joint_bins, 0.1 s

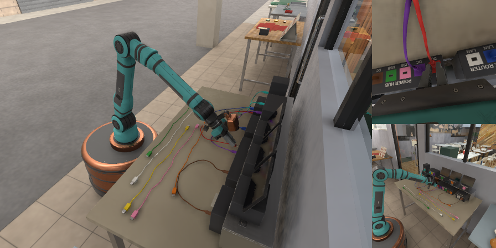R joints 25 11 107 34 17 -41, 833 -313 48, 73 -16 -66, 21 98 0, 11. Camera 773 -1183 783, -17 79 -60, 98 22 1

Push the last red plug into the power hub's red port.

128 130 126 127 128 130 0
